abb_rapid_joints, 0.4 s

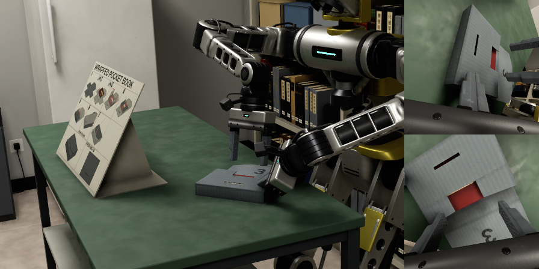R joints 101 5 -104 91 -92 70 -109, 436 70 61, 21 9 -97, 28 -96 -3, 84. L joints 85 57 -104 82 -31 59 -47, 485 196 46, 2 -82 -58, -71 -42 57, 0. Torso joints 382. Base. Camera 1334 1326 572, -50 -82 -28, -84 53 -5
T_ROB_R: MoveAbsJ [101.0,4.6,-104.4,91.4,-91.5,70.2,-108.6], vmax, fine, tool0;
T_ROB_R: g_MoveTo 83.7;
T_ROB_L: MoveAbsJ [85.2,57.4,-103.8,81.9,-31.1,58.8,-46.6], vmax, fine, tool0;
T_ROB_L: g_MoveTo 0.0;
Set_torso [382.2];
Set_base [0.0,0.0,0.0];

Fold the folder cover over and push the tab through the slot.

T_ROB_R: MoveAbsJ [101.7,5.5,-104.1,94.7,-90.1,72.7,-89.5], vmax, fine, tool0;
T_ROB_L: MoveAbsJ [85.1,57.1,-104.1,81.7,-31.4,58.8,-46.6], vmax, fine, tool0;
Set_base [0.1,0.0,0.0];
